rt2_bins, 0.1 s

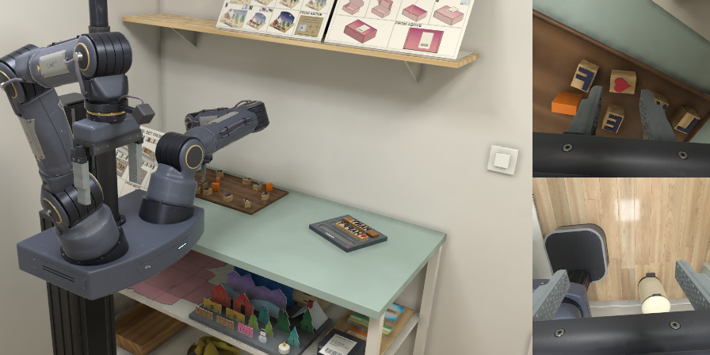R 387 -401 501, 0 0 -100, 0 -100 0, 110. L -185 615 64, 0 0 -100, -95 -31 0, 38. Base. Camera 1079 -1089 892, -46 81 -36, 86 51 5

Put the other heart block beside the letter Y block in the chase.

0 128 128 128 128 128 128 0 128 128 121 128 128 127 167 128 128 128
